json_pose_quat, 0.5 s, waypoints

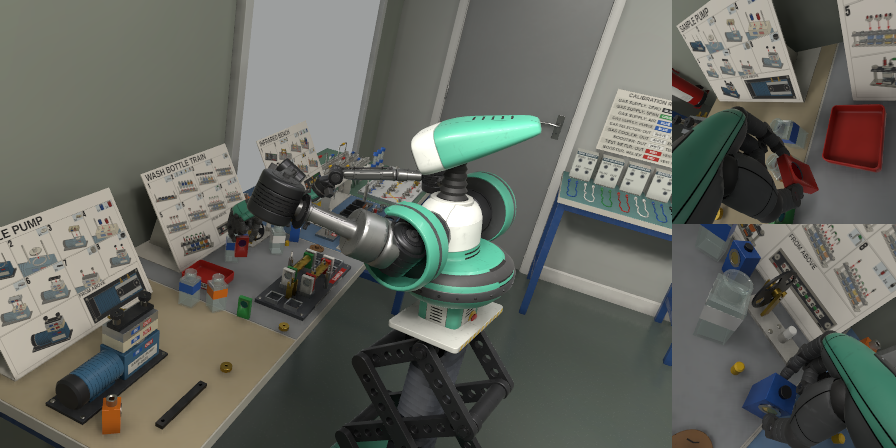R 630 -148 59, 0 -1 -100, 77 63 0, 26, tips 15 19 124, 15 76 125, 7 44 74, -10 40 66, -22 39 59. L 500 240 181, 0 0 -100, -53 -85 0, 16, tips 15 -25 124, 16 -69 125, 6 -45 62, -10 -42 56, -22 -42 51. Base. Camera -440 1208 882, 51 -75 -42, -77 -61 17
{"right": {"position": [0.630, -0.148, 0.059], "rotation": [0.001, 0.428, 0.904, -0.003], "gripper": 0.026, "thumb": [0.015, 0.019, 0.124], "index": [0.015, 0.076, 0.125], "middle": [0.007, 0.044, 0.074], "ring": [-0.010, 0.040, 0.066], "little": [-0.022, 0.039, 0.059]}, "left": {"position": [0.500, 0.240, 0.181], "rotation": [0.002, 0.962, -0.275, 0.001], "gripper": 0.016, "thumb": [0.015, -0.025, 0.124], "index": [0.016, -0.069, 0.125], "middle": [0.006, -0.045, 0.062], "ring": [-0.010, -0.042, 0.056], "little": [-0.022, -0.042, 0.051]}, "base": [0.000, 0.000, 0.000]}

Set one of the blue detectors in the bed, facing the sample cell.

{"right": {"position": [0.630, -0.148, 0.060], "rotation": [0.001, 0.425, 0.905, -0.003], "gripper": 0.014, "thumb": [0.015, 0.026, 0.124], "index": [0.015, 0.070, 0.125], "middle": [0.006, 0.044, 0.074], "ring": [-0.009, 0.040, 0.066], "little": [-0.021, 0.040, 0.059]}, "left": {"position": [0.500, 0.240, 0.180], "gripper": 0.001, "thumb": [0.018, -0.044, 0.119], "index": [0.018, -0.051, 0.120], "ring": [-0.011, -0.042, 0.056], "little": [-0.021, -0.042, 0.051]}}
